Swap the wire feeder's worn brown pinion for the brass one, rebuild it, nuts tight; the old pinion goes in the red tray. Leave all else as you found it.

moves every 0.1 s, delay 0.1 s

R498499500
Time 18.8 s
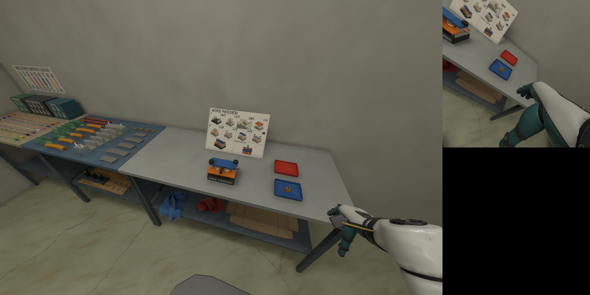C537 R588620301500600500533500594096t515488623i521606624m504606625r487607622l472604602e620525225 E520537

B500500503
R499499501 B501500511
B502501522
R499499502 B503502533
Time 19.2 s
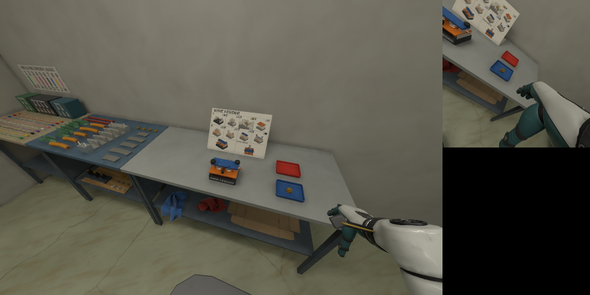C537 R588620301500600500533500594096t515488623i521606624m504606625r487607622l472604602e620526224 E520537

B504502543
B505502553
B506502560
B506502567
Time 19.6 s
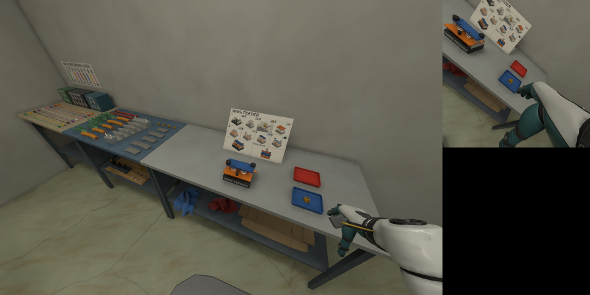C537 R588620301500600500533500594096t515488623i521606624m504606625r487607622l472604602e620525222 E520537

B506503573
B507503577
B507503580
B507504580
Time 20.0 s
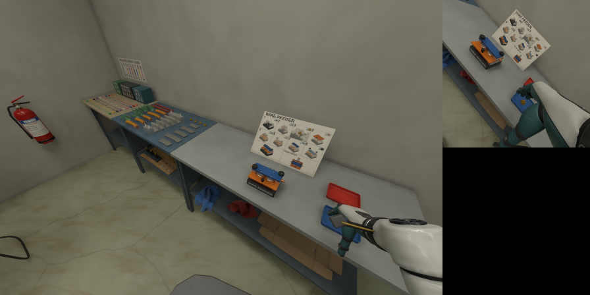C537 R588620301500600500533500594096t515488623i521606624m504606625r487607622l472604602e620525221 E520537

B507504577
B507503574
B506502570
B506502564
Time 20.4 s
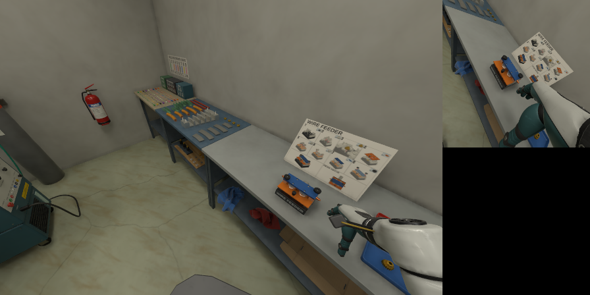C538 R588620301500600500533500594096t515488623i521606624m504606625r487607622l472604602e620525221 E520537

B505502558
B504502549
B504502539
B503501530
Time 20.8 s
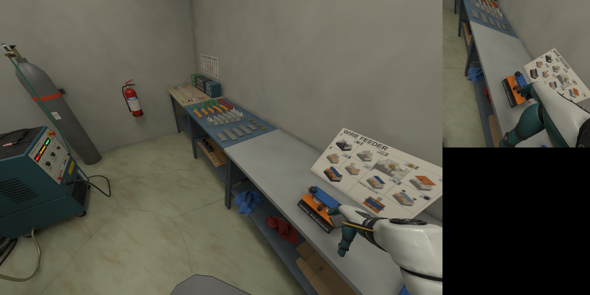C538 R588620301500600500533500594096t515488623i521606624m504606625r487607622l472604602e620525223 E520537

B502501519
hold
hold
hold
